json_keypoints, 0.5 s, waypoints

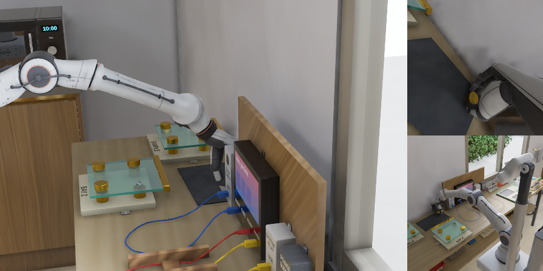R 912 7 28, 4 -17 -98, 96 26 0, 33, tips 21 37 176, 34 90 178, 9 93 177, -14 57 93, -30 56 84. Base. Camera 554 -1736 829, 14 93 -34, 99 -16 -3
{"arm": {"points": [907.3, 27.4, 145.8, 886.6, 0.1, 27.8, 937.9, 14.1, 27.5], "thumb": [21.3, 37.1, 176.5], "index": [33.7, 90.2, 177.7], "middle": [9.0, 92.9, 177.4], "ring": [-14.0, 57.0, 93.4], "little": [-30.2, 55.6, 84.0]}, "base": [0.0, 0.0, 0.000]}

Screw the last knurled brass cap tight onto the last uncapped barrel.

{"arm": {"points": [905.0, 61.1, 145.8, 892.0, 35.7, 27.8, 927.8, 45.5, 27.6], "thumb": [22.4, 51.8, 173.6], "index": [32.5, 83.3, 176.0], "middle": [9.0, 87.0, 175.8], "ring": [-13.9, 57.5, 85.2], "little": [-28.7, 56.6, 77.3]}}
